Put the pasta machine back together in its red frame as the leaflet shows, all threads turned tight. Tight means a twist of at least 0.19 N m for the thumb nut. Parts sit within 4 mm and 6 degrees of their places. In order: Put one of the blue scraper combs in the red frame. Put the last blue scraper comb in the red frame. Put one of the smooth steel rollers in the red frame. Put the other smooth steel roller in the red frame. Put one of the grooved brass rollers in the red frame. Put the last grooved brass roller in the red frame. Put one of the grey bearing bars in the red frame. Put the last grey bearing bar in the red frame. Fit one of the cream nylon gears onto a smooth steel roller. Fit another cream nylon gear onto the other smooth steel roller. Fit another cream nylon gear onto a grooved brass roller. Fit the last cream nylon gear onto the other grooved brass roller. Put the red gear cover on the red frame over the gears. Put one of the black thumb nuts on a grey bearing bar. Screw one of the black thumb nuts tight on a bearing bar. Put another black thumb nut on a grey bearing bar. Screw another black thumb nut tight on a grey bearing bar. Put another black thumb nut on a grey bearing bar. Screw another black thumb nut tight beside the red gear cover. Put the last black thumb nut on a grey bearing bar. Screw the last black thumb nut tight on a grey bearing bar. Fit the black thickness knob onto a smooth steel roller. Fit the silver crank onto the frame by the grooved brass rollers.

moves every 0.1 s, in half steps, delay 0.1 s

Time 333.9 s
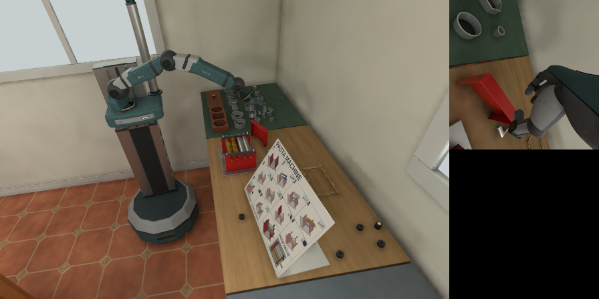C539 R536680538511590459588511547022t517521607i517573608m506544574e425594549

hold
R500524498
R497546497498498499500
R497552497
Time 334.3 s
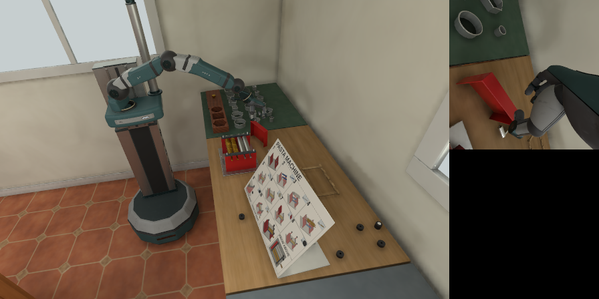C539 R536684538511590459588511547022t517521607i517573608m506544574e426595549

R497540497
R496530499
R498522499
R498514500
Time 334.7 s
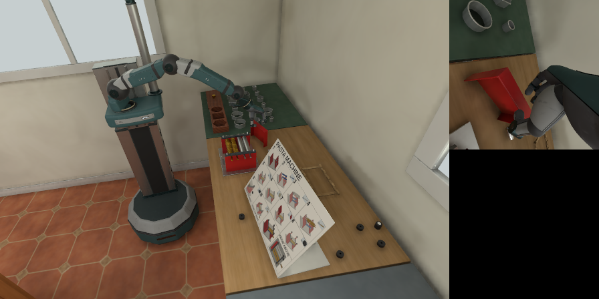C539 R535691537512590458588510547022t517521607i517573608m506544574e427599549

hold
hold
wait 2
Rt500505500i500495500
hold
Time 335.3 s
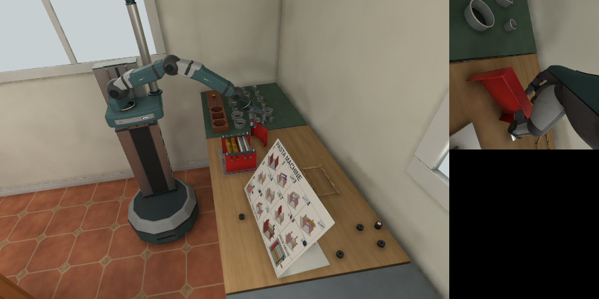C539 R535693537512590458588510547022t517521607i517573608m506544574e428600549

Ri500495500
Ri501495500
Ri501495500
Rt501502500i501495500
